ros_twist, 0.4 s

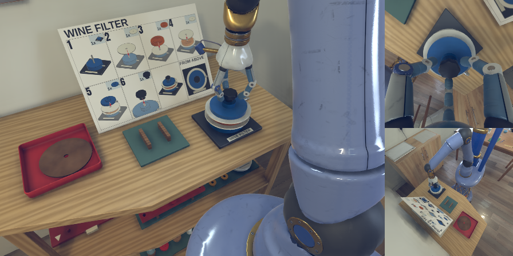R 419 -212 123, 0 0 -100, 1 -100 0, 49, tips 0 -33 146, 29 17 147, -28 16 147. Base. Camera 64 228 526, 54 -46 -70, -65 -76 0

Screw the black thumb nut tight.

twist: {linear: {x: 0.000, y: 0.000, z: 0.000}, angular: {x: -0.01, y: 0.00, z: 2.10}}
gripper: {position: 0.050}
thumb: {thumb_x: 0.000, thumb_y: 0.000, thumb_z: 0.000}
index: {index_x: 0.000, index_y: 0.000, index_z: 0.000}
middle: {middle_x: 0.000, middle_y: 0.000, middle_z: 0.000}
cmd_vel: {linear: {x: 0.000, y: 0.000}, angular: {z: 0.000}}
